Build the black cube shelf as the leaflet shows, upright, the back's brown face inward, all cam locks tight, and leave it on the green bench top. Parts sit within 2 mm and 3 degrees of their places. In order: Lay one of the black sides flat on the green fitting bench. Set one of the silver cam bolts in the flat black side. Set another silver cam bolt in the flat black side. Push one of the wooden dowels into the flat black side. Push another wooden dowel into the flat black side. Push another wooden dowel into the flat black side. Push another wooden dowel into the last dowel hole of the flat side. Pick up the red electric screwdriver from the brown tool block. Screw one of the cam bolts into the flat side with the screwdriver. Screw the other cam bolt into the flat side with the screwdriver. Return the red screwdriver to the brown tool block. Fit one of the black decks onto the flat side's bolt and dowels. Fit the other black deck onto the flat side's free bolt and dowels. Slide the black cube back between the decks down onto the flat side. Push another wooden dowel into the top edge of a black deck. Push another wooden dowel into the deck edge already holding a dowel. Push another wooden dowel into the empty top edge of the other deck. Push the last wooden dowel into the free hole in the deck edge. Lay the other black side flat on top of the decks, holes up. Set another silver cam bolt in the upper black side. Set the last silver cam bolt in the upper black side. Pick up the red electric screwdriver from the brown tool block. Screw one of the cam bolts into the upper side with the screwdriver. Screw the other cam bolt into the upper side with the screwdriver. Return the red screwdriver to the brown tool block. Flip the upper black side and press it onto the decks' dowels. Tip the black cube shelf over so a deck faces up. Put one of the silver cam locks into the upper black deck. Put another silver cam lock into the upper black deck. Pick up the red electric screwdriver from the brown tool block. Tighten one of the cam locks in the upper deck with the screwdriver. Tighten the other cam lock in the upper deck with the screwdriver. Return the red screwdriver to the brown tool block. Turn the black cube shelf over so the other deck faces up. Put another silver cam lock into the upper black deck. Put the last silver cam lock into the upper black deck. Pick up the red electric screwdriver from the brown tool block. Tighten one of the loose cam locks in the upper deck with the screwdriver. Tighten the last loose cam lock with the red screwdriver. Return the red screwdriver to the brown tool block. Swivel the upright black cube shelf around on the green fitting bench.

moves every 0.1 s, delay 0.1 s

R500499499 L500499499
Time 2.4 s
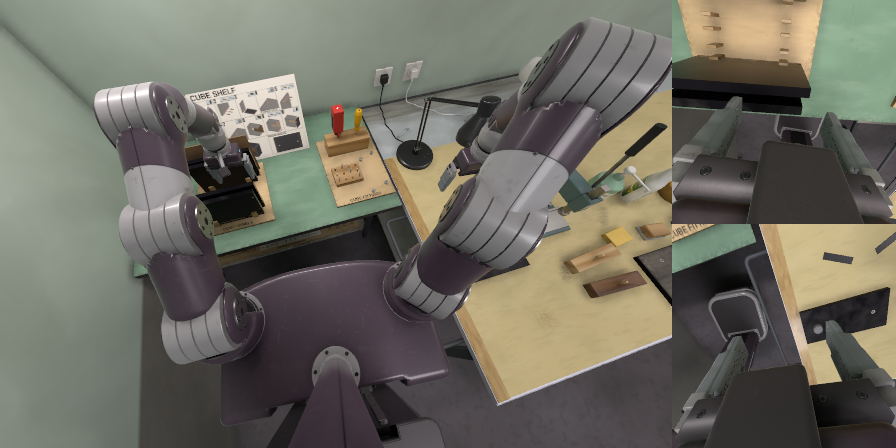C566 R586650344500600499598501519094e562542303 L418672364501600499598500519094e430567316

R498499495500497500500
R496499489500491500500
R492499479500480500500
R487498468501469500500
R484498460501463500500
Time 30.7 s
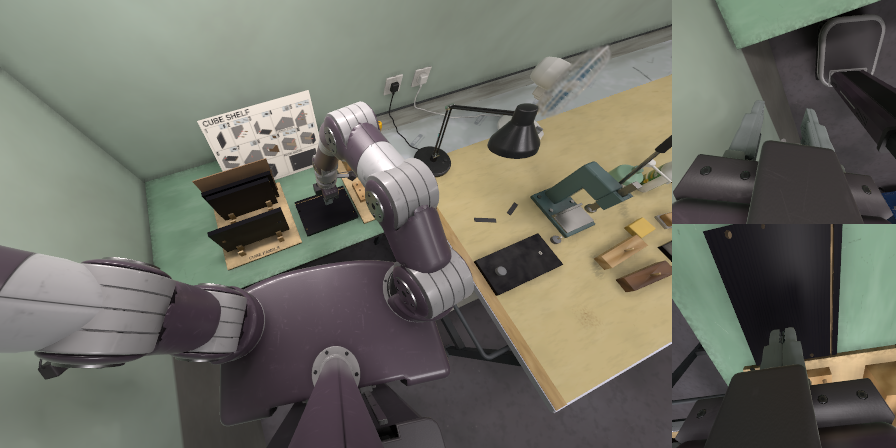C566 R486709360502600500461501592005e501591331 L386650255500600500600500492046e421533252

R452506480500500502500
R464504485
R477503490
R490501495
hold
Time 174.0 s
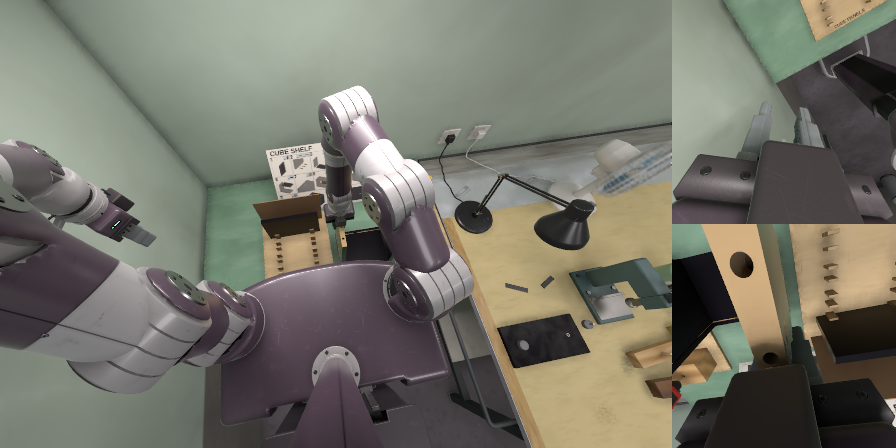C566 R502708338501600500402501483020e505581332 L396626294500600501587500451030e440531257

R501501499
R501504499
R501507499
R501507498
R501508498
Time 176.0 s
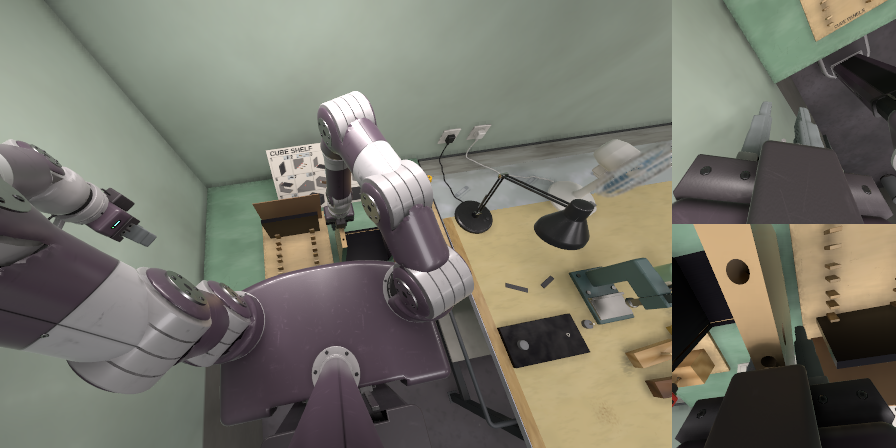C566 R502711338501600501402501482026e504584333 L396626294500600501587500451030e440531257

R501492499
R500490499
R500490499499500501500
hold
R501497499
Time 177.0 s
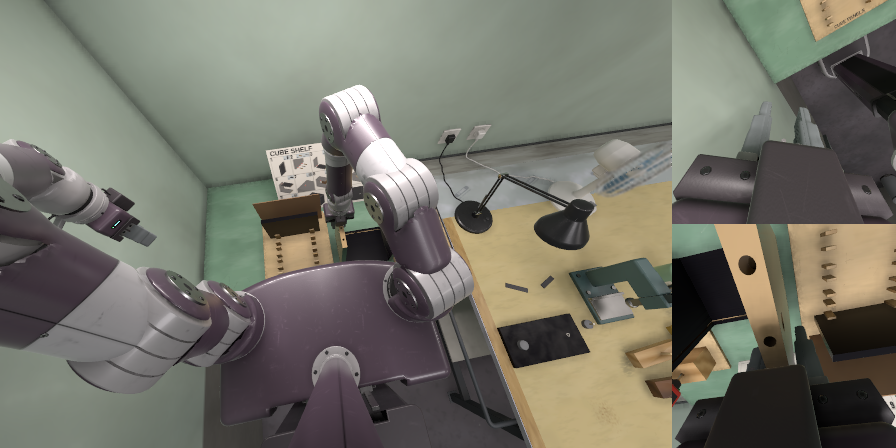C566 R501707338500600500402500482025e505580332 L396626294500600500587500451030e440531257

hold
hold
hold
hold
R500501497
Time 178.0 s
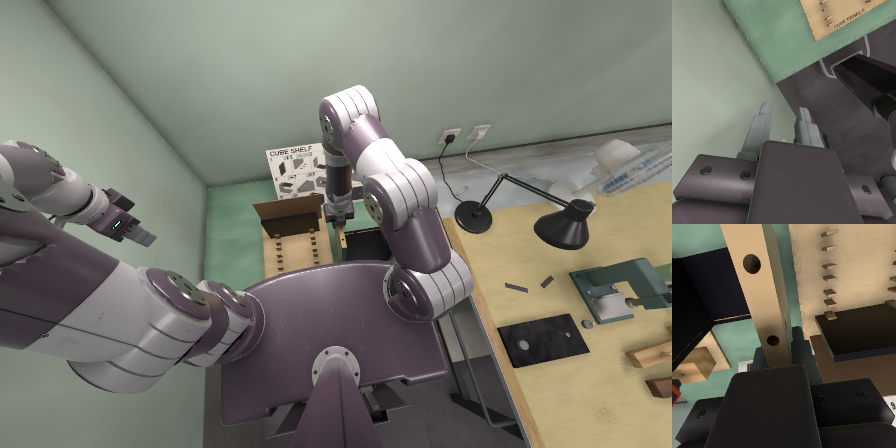C566 R501707339501600499402500482020e505580333 L396626295500600501587500451030e440531258

hold
R500507502
hold
R501507494
hold
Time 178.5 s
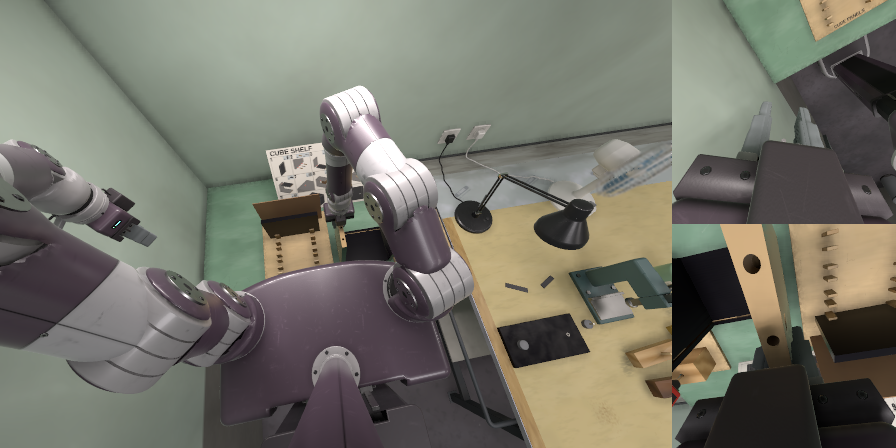C566 R501707338500600501402501482020e505580332 L396626295500600501587500451030e440531258

R500507502
hold
R501507494
R501507494
R500507502
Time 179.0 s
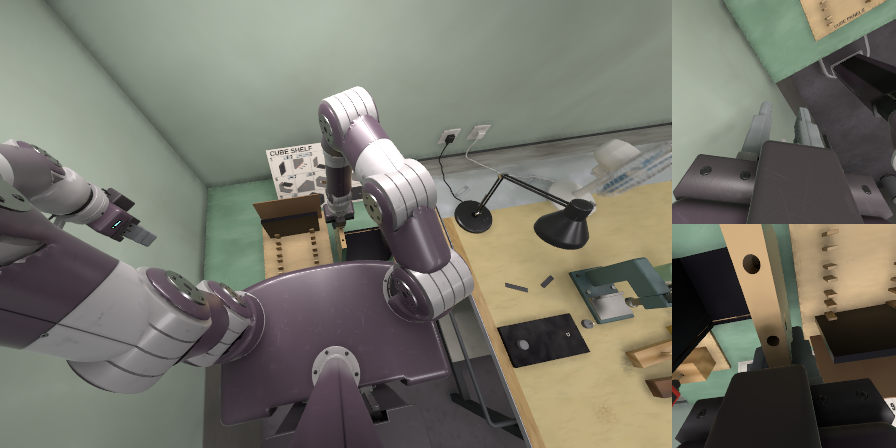C566 R501708338500600501402500482020e504581332 L396626295500600501587500451030e440531257

hold
R501507494
R501507494
R500507502
R501508502
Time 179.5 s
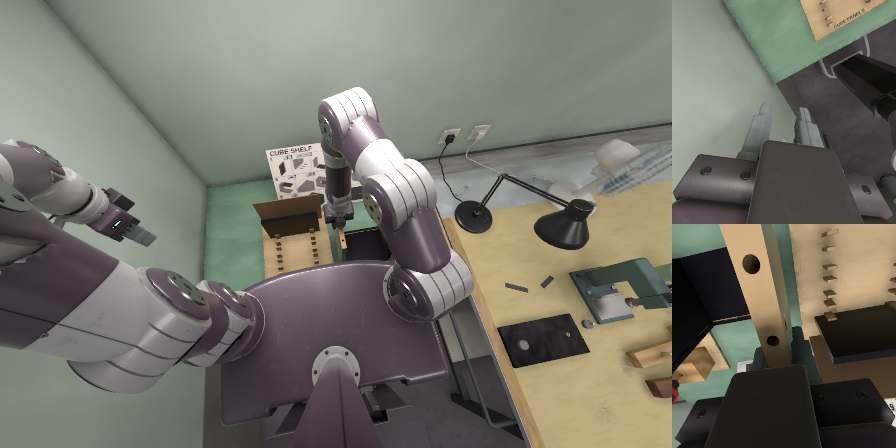C566 R501708338500600500402500481020e505581332 L396626294500600501587500451030e440531257

R501507494
R501507495
R501508503
R501508502
R501507494
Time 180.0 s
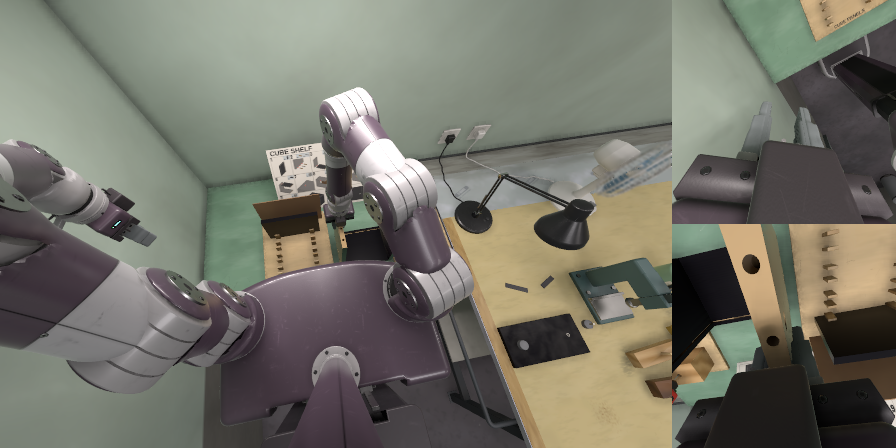C566 R501708339500600500402500481020e505582333 L396626295500600501587500451030e440531258

hold
R501507502
R501508502
R502508494
R502507494
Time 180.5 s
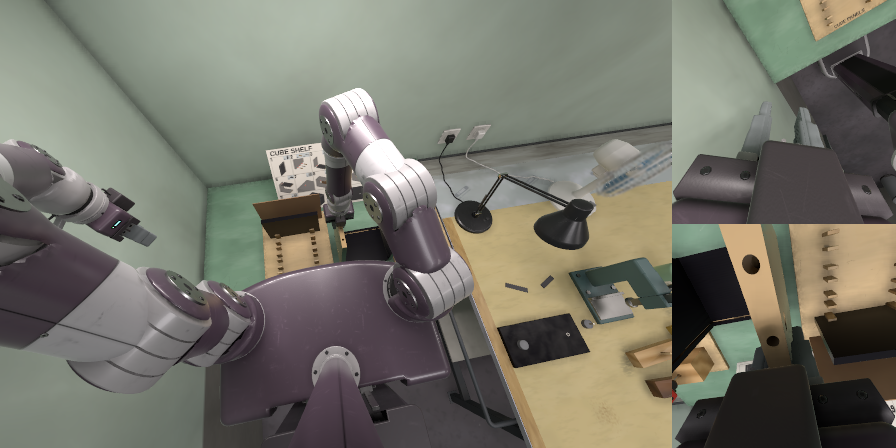C566 R501709339500600501402501481020e505582333 L396626295500600501587500451030e440531258

R501507502
R501508502
R502508494
R502508494
R501508502
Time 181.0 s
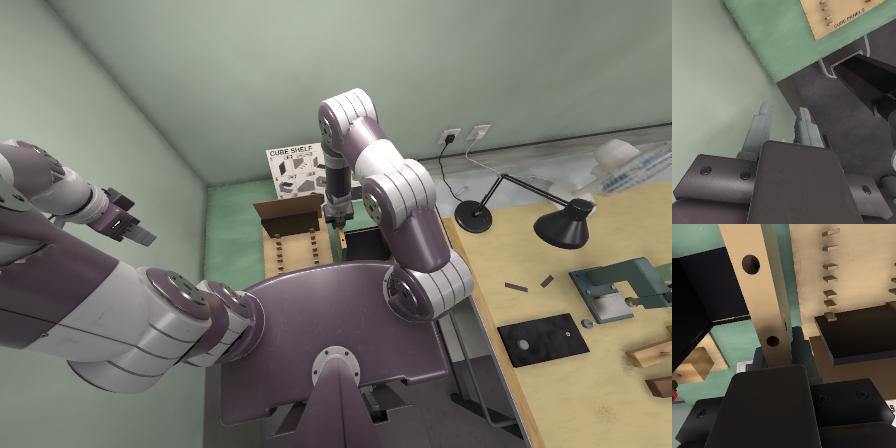C566 R501709338500600501402500481020e504582332 L396626295500600501587500451030e440531257

hold
R502507494
R502507494
R501508502
R501508504
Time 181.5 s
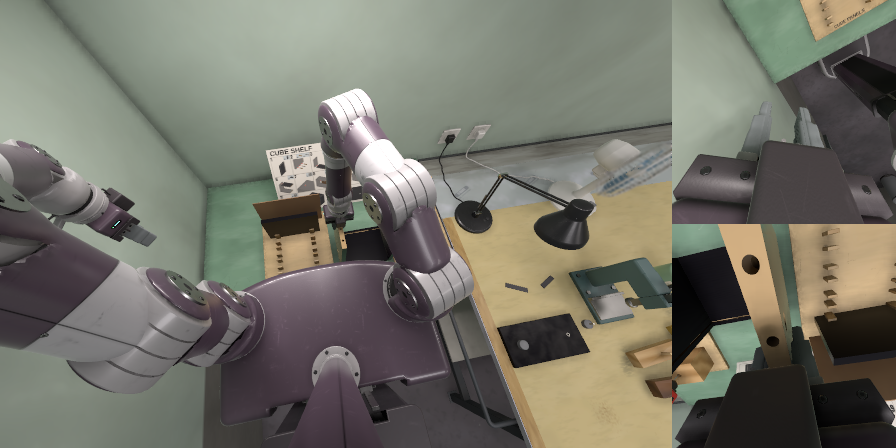C566 R501709338500600500402500481020e505582332 L396626294500600501587500451030e440531257

R501508500
R501508498
hold
hold
hold
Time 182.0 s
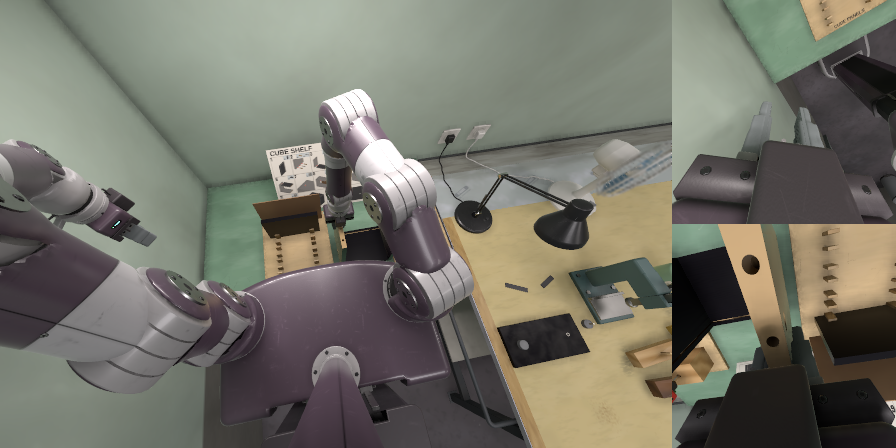C566 R501709338500600500402500481020e504582333 L396626295500600501587500451030e440531258

hold
R502508496
R502508492
R502508494
R501508502
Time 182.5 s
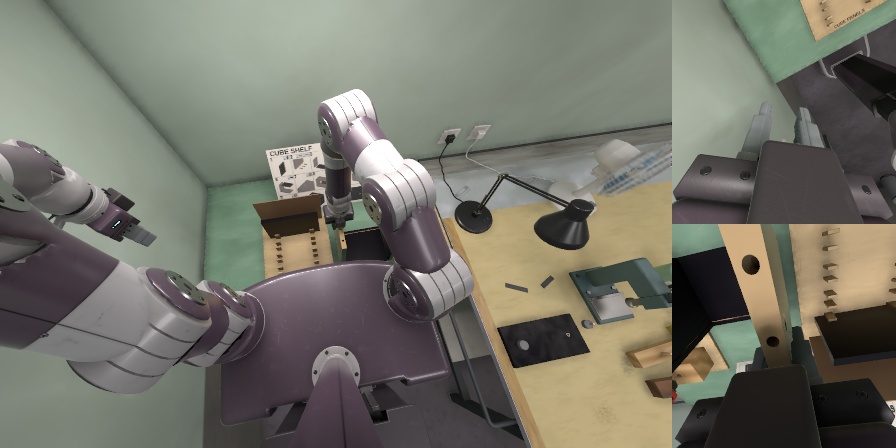C566 R501709337500600501402500481020e504582332 L396626294500600500587500451030e440531257

R501508502
R502508494
R502507495
R501508502
R501508501
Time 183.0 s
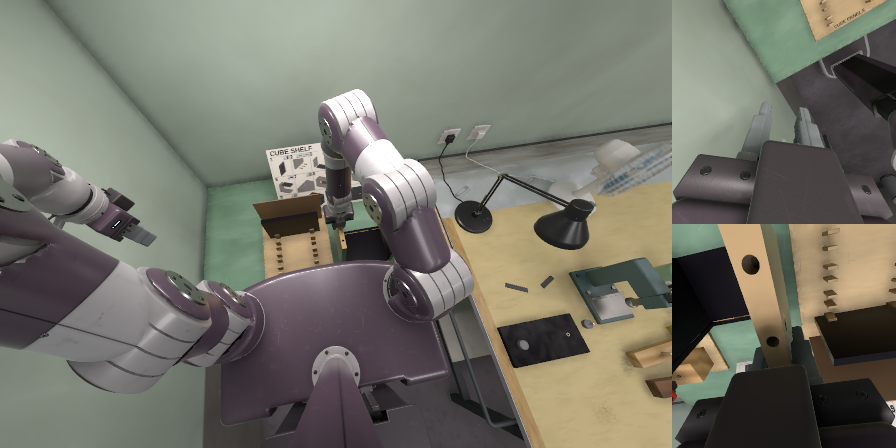C566 R501709338500600500402500481020e505582332 L396626294500600500587500451030e440531257

R502508494
hold
R501508502
R501508501
R502508494
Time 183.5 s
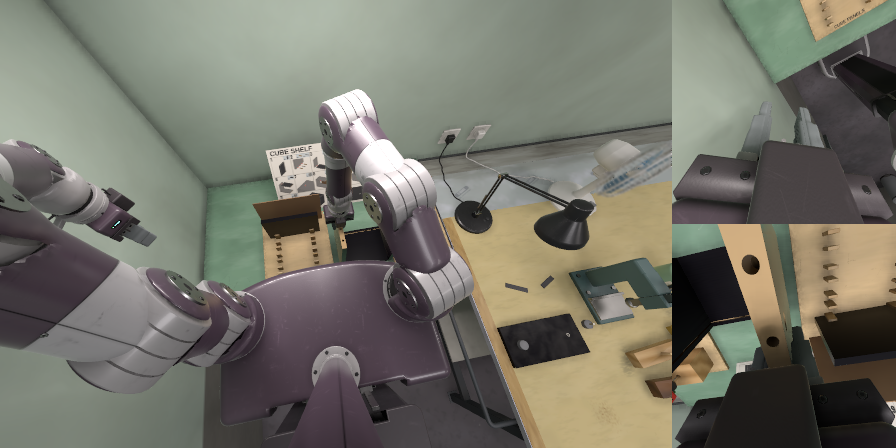C566 R501709338500600500402500481020e505583333 L396626295500600501587500451030e440531258

R502507495
R501508502
R501508501
R502508494
hold
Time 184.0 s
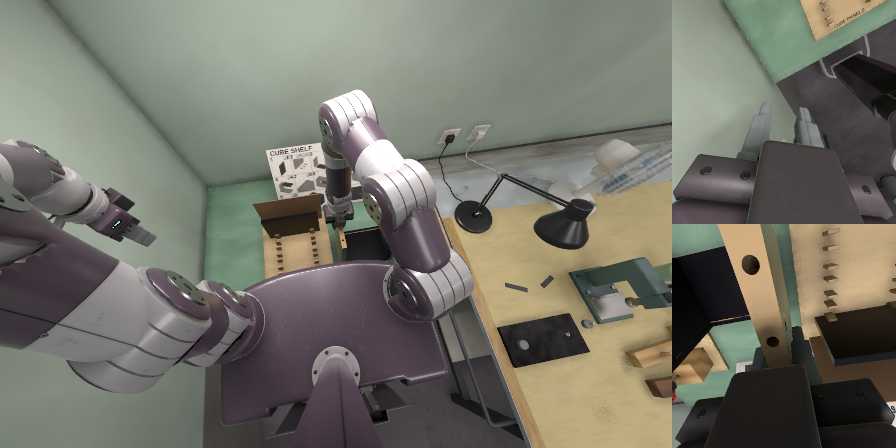C566 R501709339500600501402501481020e504583333 L396626295500600501587500451030e440531258

R501508501
hold
R502508494
R502508495
R501508502
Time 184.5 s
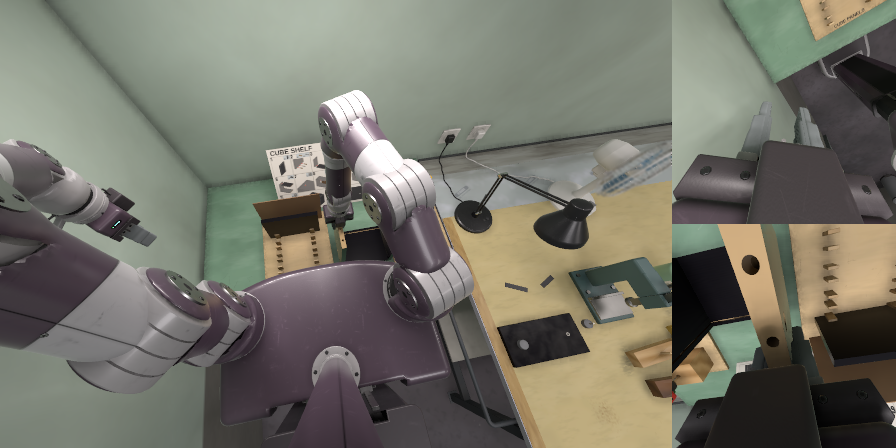C566 R501710338500600501402500481020e504583332 L396626295500600501587500451030e440531257

R501508503
R501508500
R501508499
hold
hold
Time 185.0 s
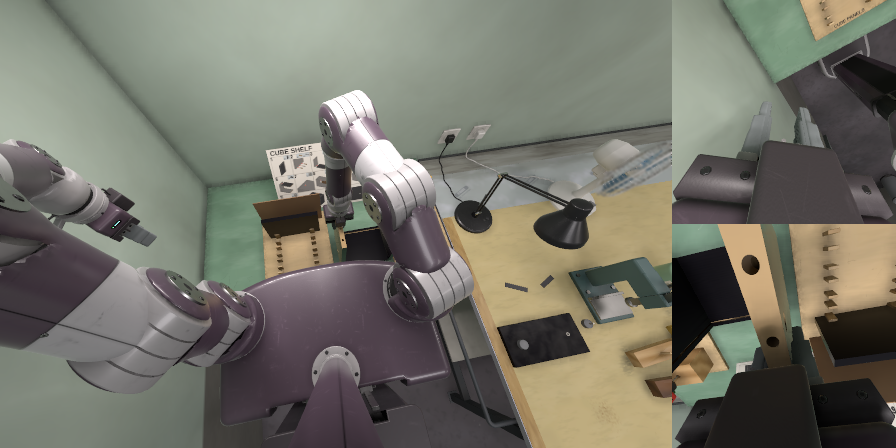C566 R501710338500600500402500481020e504583333 L396626295500600501587500451030e440531258

hold
hold
R501504499500501500500 L505505505500502500489
R501501499500500500520 L510511512500506500500
R501500499 L518521522500511500500
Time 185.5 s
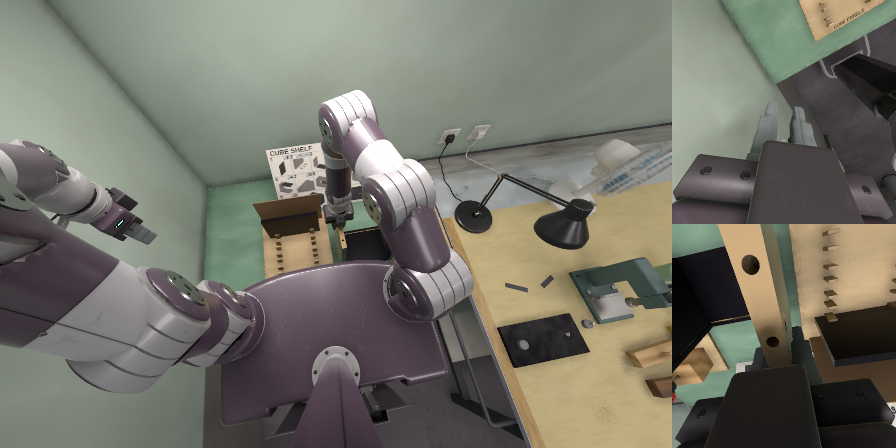C566 R501710338500600500402500481040e504583333 L398628297500600500585500448019e439531259

R501498499 L525530530500515500500
R501492499 L530537535500518500500e486508534
R501485499 L532539537501519500500e488512539
R501479499 L529535533501516500500e492513538
R502474499 L525530527501513500500
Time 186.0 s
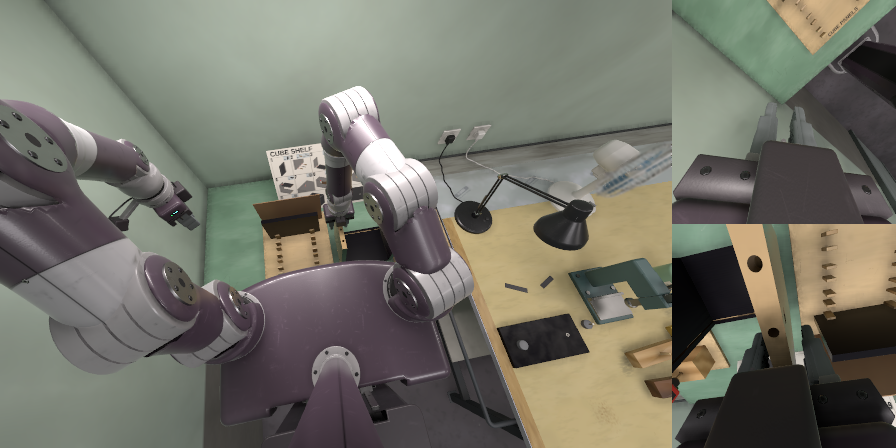C566 R501705337500600501402500481040e505578331 L411647314499600499567499425019e434537275

R502471499 L522526525502512499500
R501473498500500500500 L521525523502511499500
R501474498 L520524522501509500500
R502474499 L520524523501509500500
R502477500 L523528527501510499500
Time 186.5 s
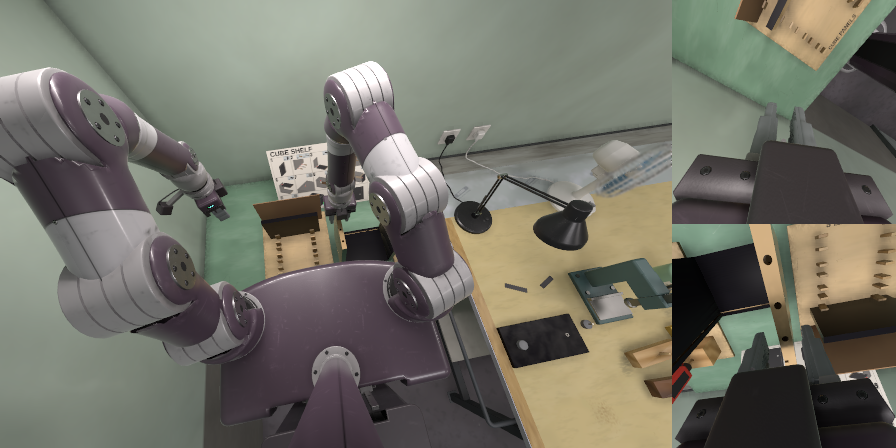C566 R502691337500600501402500481040e509565326 L421661327499600499551500414019e434546291

R501480500 L528535533501511499500
R501486499 L531539537501512500500
L532540539501512500500
L533541539501511500500
L533541539502510499500
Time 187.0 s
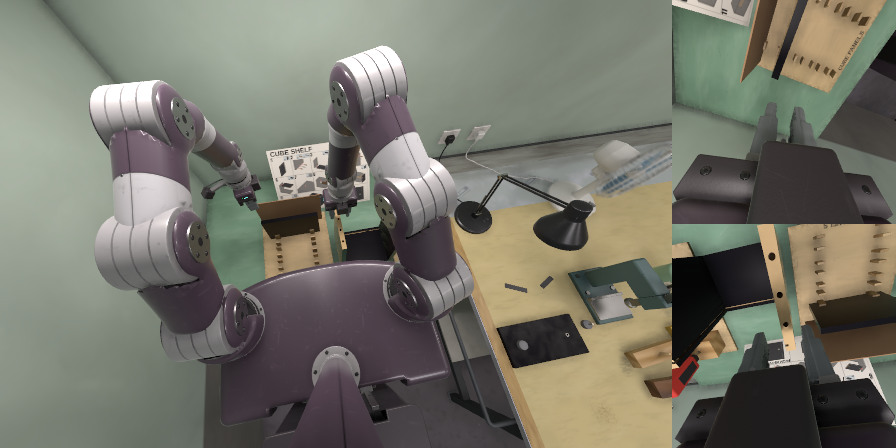C566 R502685337500600501402500481040e510560323 L436681346499600498533499406019e441564311

L532540537502509499500
L530538535501508500500
L525531530501507500500
L517521521502505499500
L510512511
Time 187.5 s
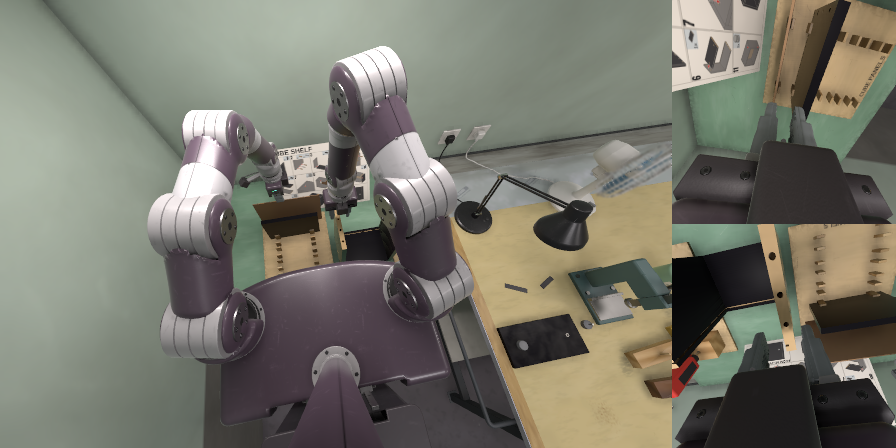C566 R502685337500600501402500481040e510560322 L450699362499600499520499402019e449585323

hold
L501500500501500500500
hold
hold
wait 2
L499500499
